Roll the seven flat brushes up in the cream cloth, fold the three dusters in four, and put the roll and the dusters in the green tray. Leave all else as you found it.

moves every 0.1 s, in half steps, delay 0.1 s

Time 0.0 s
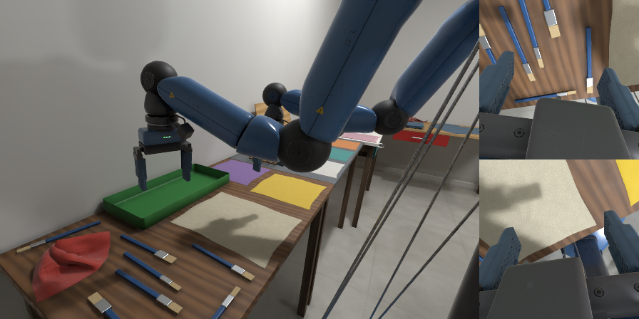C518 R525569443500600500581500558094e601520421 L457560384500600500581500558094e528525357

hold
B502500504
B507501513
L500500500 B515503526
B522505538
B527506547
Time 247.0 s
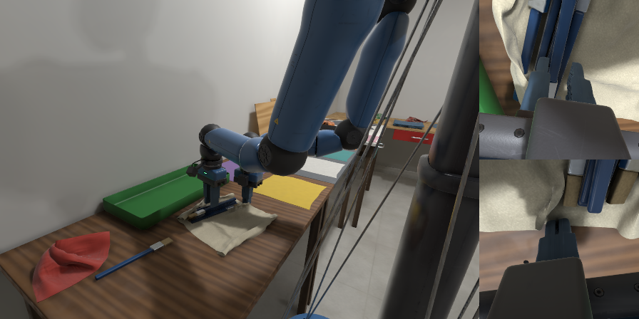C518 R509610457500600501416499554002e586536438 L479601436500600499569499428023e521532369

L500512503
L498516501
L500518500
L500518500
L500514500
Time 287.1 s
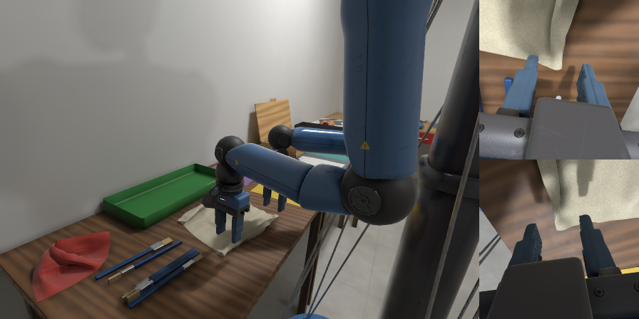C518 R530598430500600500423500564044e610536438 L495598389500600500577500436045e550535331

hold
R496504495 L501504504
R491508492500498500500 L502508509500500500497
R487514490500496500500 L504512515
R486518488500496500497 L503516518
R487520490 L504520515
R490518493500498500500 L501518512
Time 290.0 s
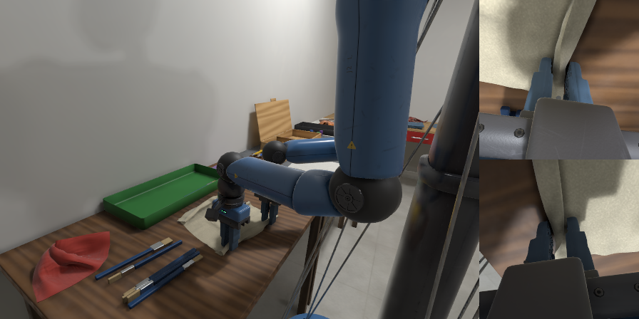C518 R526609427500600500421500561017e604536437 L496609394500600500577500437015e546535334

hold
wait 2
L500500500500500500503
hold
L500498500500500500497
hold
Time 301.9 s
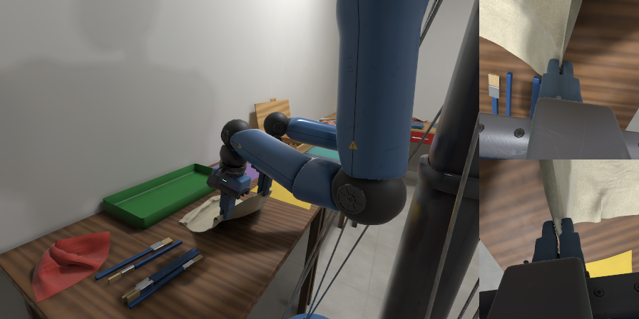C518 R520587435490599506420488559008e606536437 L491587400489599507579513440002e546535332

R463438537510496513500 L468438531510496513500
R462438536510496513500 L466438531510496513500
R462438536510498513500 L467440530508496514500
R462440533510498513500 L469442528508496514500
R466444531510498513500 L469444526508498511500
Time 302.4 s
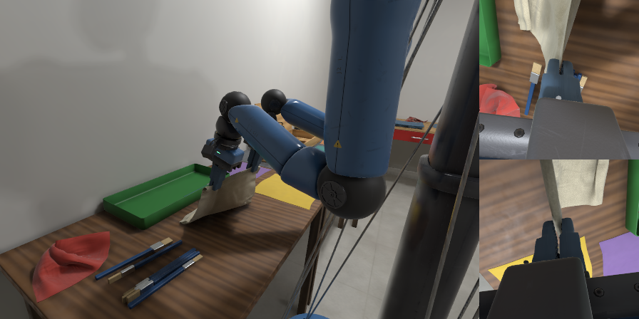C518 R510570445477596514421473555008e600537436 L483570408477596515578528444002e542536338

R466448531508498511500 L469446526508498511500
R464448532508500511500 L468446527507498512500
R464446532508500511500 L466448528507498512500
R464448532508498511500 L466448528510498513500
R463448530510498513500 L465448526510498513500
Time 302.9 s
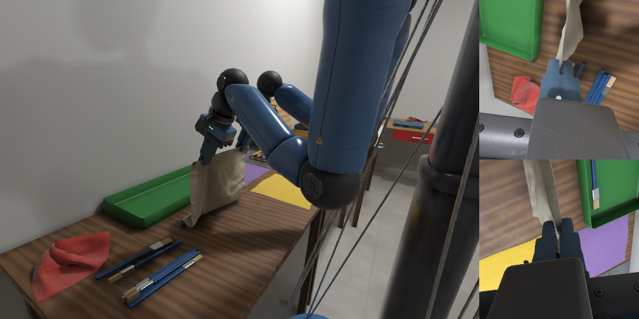C518 R499553455465591522424459551008e589537437 L473554417465591523575541449002e535537347

R463450530510500513500 L466450525508500511500
R467452530508500511500 L468450524507500512500
R469454526508498511500 L470454523507498512500
R471456522508498511500 L473458520508498511500
R476460521507500510500 L475460516508498511500
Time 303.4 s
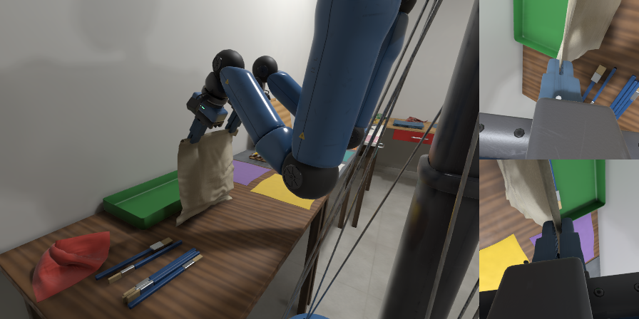C518 R489540462455585528429447546008e580536438 L464540424455585529571553453002e530536354

R479464516507500510500 L480464513506498511500
R484468512506500508500 L484468509504498509500
R487468510505500506500 L486470508505500506500
R489472508505500506500 L488470507504500505500
R489474506505500506500 L488474504502500506500
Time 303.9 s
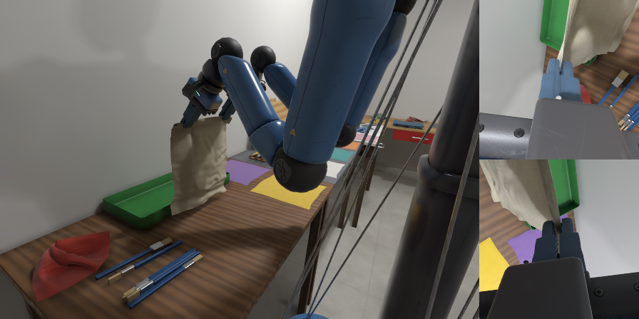C518 R485531466449580532433440543008e576535439 L460532427449579533567561457002e527535358

R494480505504500505500 L492480503502500506500
R497486502502500503500 L494488502504500505500
L497494500
R500498500
hold
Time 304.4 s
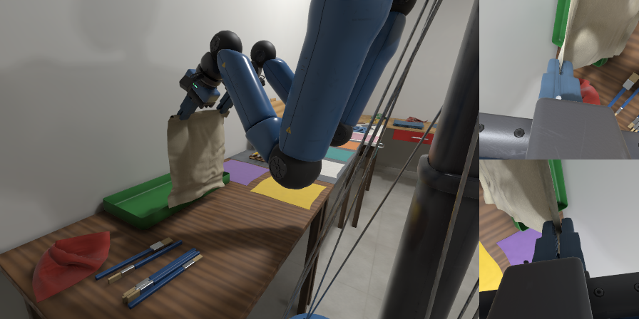C518 R483527467446577534435436541008e574534439 L458527428446576535564565459002e526535360

hold
hold
hold
hold
hold
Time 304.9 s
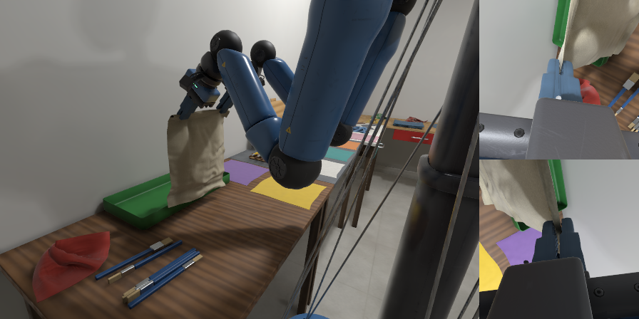C518 R483527467446577534435436541008e574534439 L458527428446576535564565459002e526535360

hold
hold
hold
hold
hold
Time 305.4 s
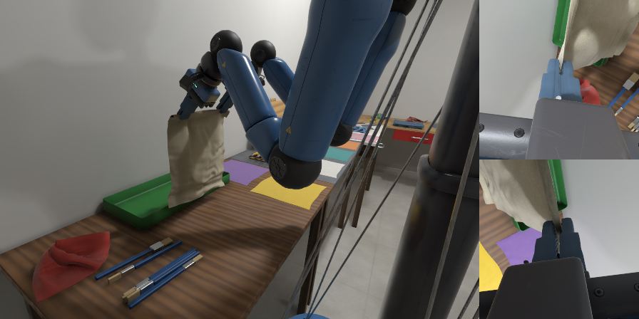C518 R483527467446577534435436541008e574534439 L458527428446576535564565459002e526535360

hold
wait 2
R503498500 L502498499
R503484500e504484499 L502484499e502482499
R502466499e504464499 L500468497e502464499
R502454499e500456500 L500456497e500456500
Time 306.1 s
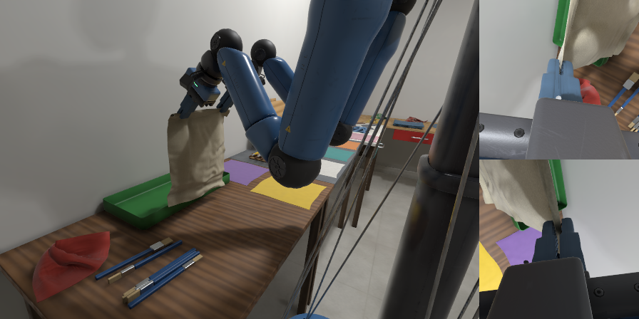C518 R483525467446577534435436541008e574533439 L458525428446576535564565459002e525534360

R502450499e496458501 L500450497e496458505
R502454499e497458500 L502454499e498458504
R500458500e500458500 L502458499e500458500
R501468502e507460500 L499468498e504460495
R503482500e512470499 L499482498e507470492
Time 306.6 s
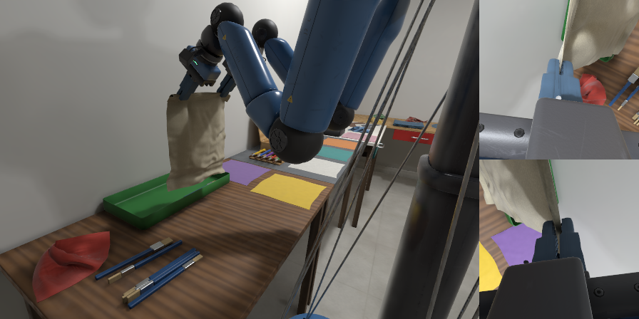C518 R483511467446577534435436541008e573519439 L458511428446576535564565459002e525519360

R502496499
hold
hold
hold
hold
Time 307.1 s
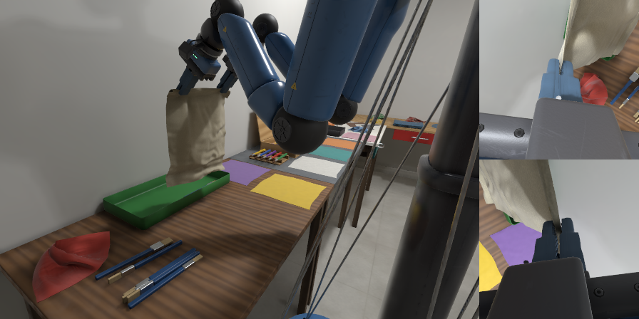C518 R483510467446577534435436541008e574517439 L458510428446576535564565459002e526518360

hold
R504500499 L503502498
R509506496500500497500 L510506493498500497500
R517514490498500494500 L518514487495498494500
R530526483495502494500 L527526480494498492500
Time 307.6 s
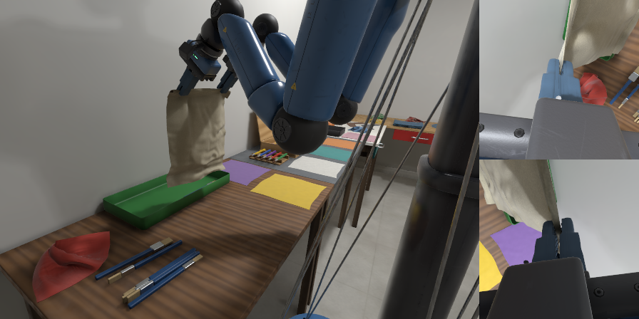C518 R483510467446577534435437541008e574517439 L458510428447577535565564458002e526518359

R542536476494502492500 L538536474494500492500
R550540470496500491500 L549540469494500492500
R555542467494500489500 L554542465493500490500
R556540468494500489500 L555540464492498489500
R554538469494500489500 L552538466492498489500
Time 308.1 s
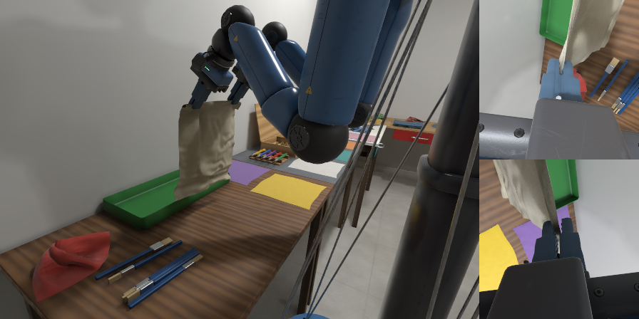C518 R494519460453583530430444544008e585519437 L469519421453583531569556455002e533519351

R550534470493502488500 L548534467492500489500
R550530470493502488500 L548530467492500489500
R550528470493500488500 L549528466492500489500
R552526469493500488500 L551526465492500489500
R553524468492500486500 L552524466492500486500
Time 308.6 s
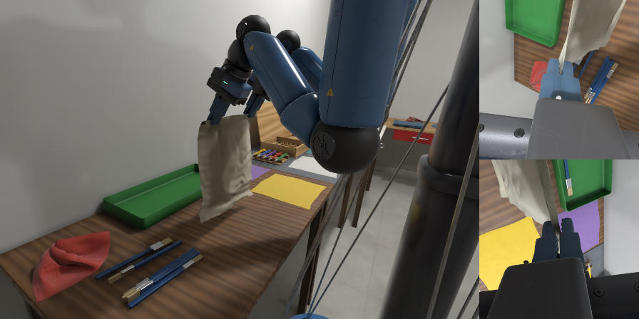C518 R507528451461589525425454548008e597519436 L482528412461589524575546452002e539519340

R553522468490500487500 L552524466492500486500
R552522469490500487500 L548522467490500487500
R550520473493500488500 L546520468490500487500
R547518473493500488500 L547520470492500489500
R547518473493500488500 L546518471493500490500
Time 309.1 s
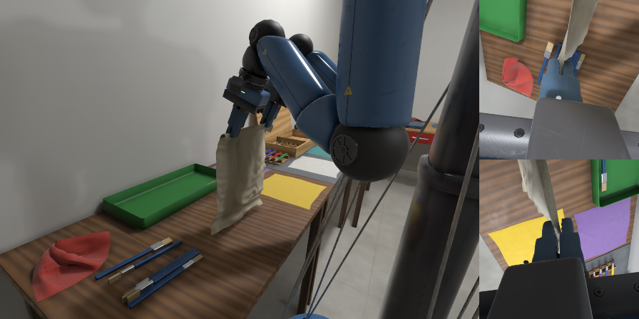C518 R522534442472594518420467551008e608519437 L497534403472595518580533449002e544518329

R545516474494500489500 L543516471493500490500
R544514475494500489500 L541514472492500489500
R539514476494500489500 L538514474493498490500
R536514478496500491500 L535514477494498492500
R536512481495500494500 L532512476495500494500
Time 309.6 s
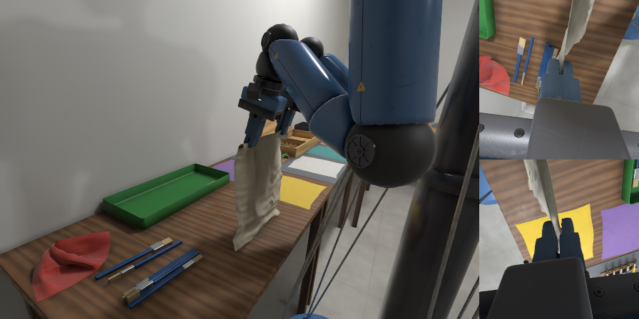C518 R533538435481597513418477552008e615517440 L508538396480597512582523448002e545516322

R534510482496500495500 L530510477496502495500
R530508483499500496500 L530508480496500495500
R528508484499500496500 L526508481
R523506488498502497500 L521508484498500497500
R516506491498500497500 L514506489498500497500
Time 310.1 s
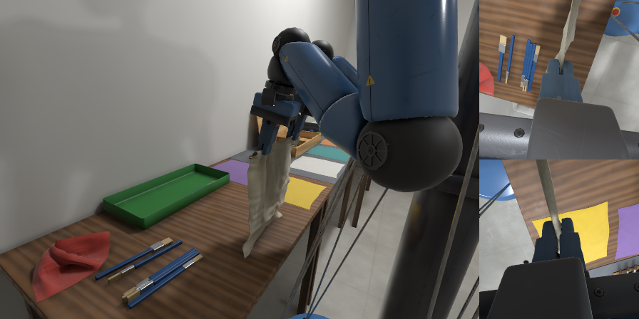C518 R540541430484598511417481553008e620516443 L515541391484598510583519447002e545514315

L507502492
hold
R503500500
hold
hold
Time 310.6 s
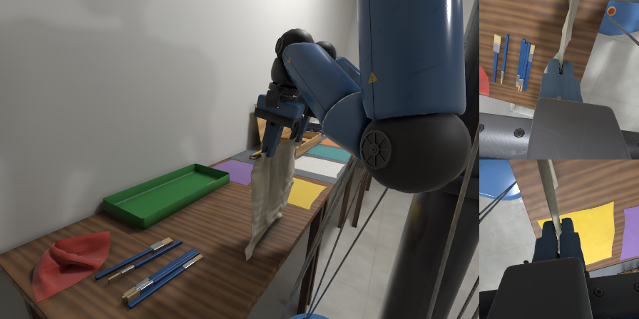C518 R541541430485598510417482553008e621515443 L516541391485598509583518447002e545513314

hold
hold
hold
hold
hold
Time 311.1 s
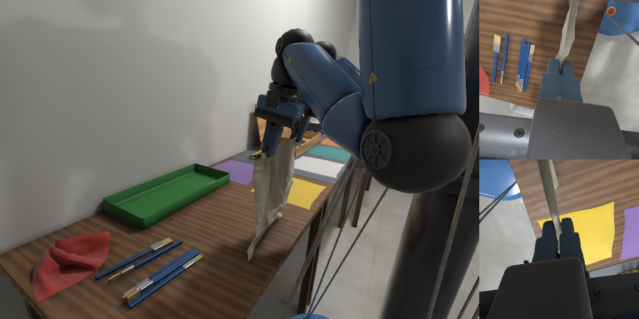C518 R541541429485598510417482553008e621515443 L516541391485598509583518447002e545513314

hold
hold
hold
hold
hold
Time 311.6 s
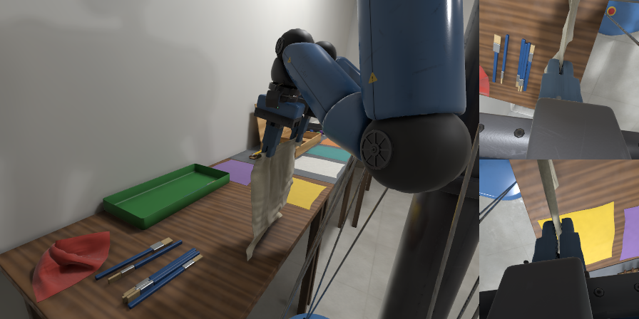C518 R541541429485598510417482553008e621515443 L516541391485598509583518447002e545513314

hold
hold
R495498506 L492500503500500500500
R485496514501500502500 L483496508501500502500
R473494520502502503500 L472494516501500504500
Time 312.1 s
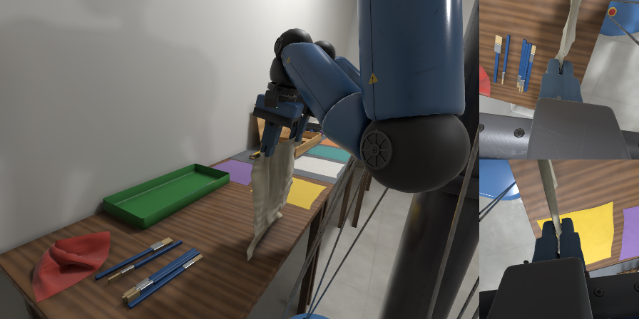C518 R540540431484598510417481553008e620516442 L515541392485598510583518447002e546514315

R464494525505502504500 L461494521501500504500
R459494528505500504500 L456494525501500504500
R459494528504500505500 L456494525501500504500
R460498527502500503500 L458498524502500506500
R462502526502500503500 L460502523
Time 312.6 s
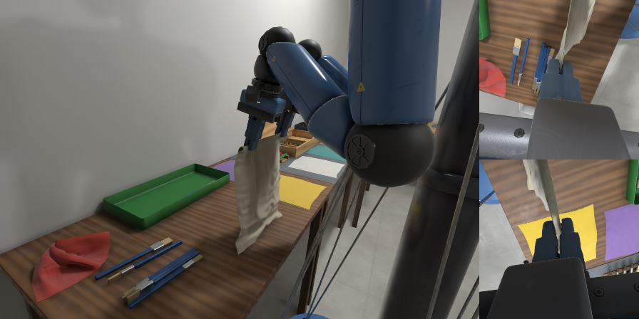C518 R530539437481597512418477553008e613518439 L505539398481598512582522447002e545517324

R462504526504500505500 L460506523501500504500
R460506527504500505500 L458506524502500506500
R460508527504500502500 L460508523504500505500
R461510524502500503500 L460510523
R464516525 L461516521
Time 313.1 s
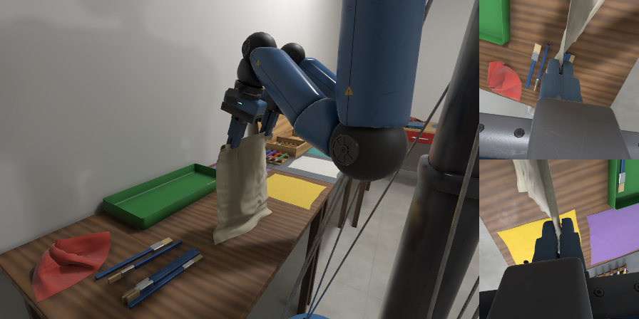C518 R519541444477596515419473552008e605519436 L494541405477596515581527448002e543518333

R464524525 L461526521
R462534526 L462536523
R462542526 L462542523
R465544523 L463544520
R470542520 L468542517
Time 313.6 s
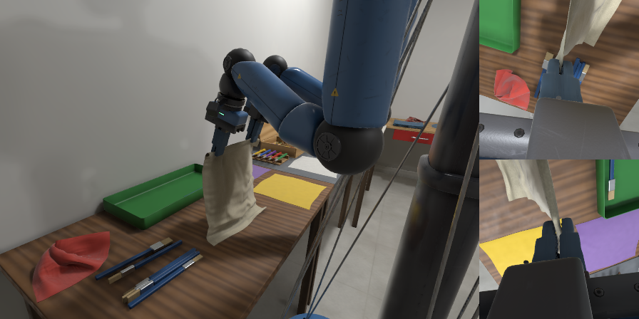C518 R508549451477596515419472552008e598519436 L483549412477596514581527448002e540519340

R479534516 L477532512
R487522510 L486522508
R496510505 L494512502
R501504502
hold
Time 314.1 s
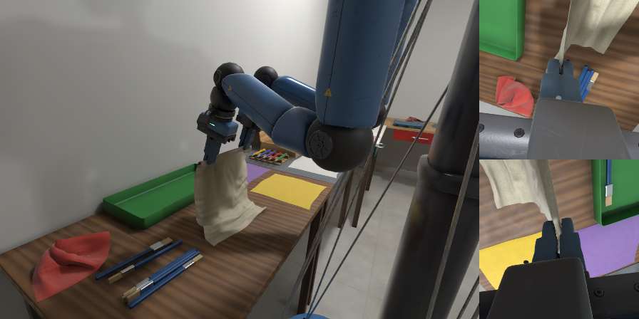C518 R504555454476596515419472552008e594520436 L479556415477596515581527448002e538519344

hold
R503500500502500499500 L500500497498500501500
hold
hold
hold
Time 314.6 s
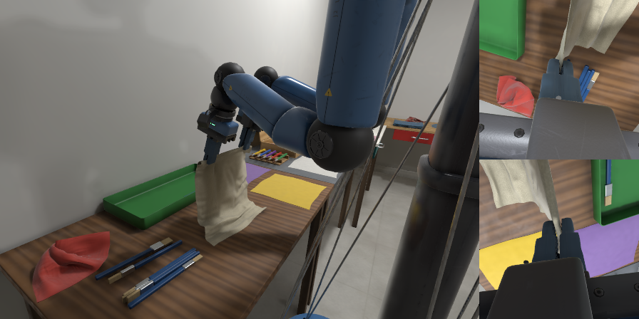C518 R504555454477596515419472552008e594520436 L479555415477596515581528448002e538519343

hold
hold
L500502497
hold
hold
hold
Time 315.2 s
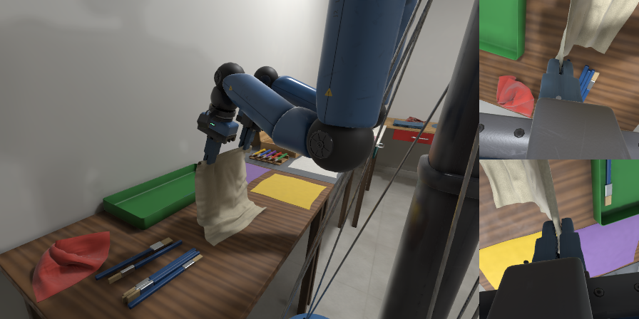C518 R504555454477596515419472552008e594520436 L479556415477596515581528448002e538519343

hold
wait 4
R495508504501500502500 L496508501
R489516508 L489516506501500502500
R481528514501500502500 L478528511502500503500
R473538520502500503500 L470538517501498504500
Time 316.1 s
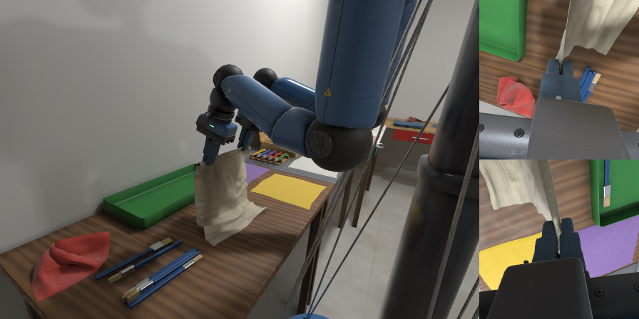C518 R502557455476596516419471551008e594520436 L478557415476596515581528448002e537520344

R465544523504502505500 L464544522501498504500
R462546526504502505500 L460546523504500505500
R462548526504500505500 L461548521504500505500
R464544525 L461546521502500506500
R467542522504500505500 L464542519502500506500
